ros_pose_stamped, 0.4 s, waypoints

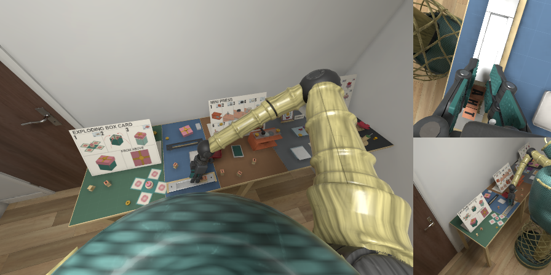R 434 74 62, -24 28 -93, 95 26 -17, 21. Base. Camera 126 1 819, 62 1 -78, 2 -100 0
pose: {position: {x: 0.4337, y: 0.0742, z: 0.0624}, orientation: {x: -0.609, y: -0.770, z: -0.035, w: 0.186}}
gripper: {position: 0.0212}
base: {forward: 0.0000, left: 0.0000, turn_left: 0.000}

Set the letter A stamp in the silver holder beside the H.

pose: {position: {x: 0.4341, y: 0.0741, z: 0.0584}, orientation: {x: -0.607, y: -0.775, z: -0.058, w: 0.168}}
gripper: {position: 0.0164}
base: {forward: -0.0001, left: 0.0000, turn_left: 0.000}
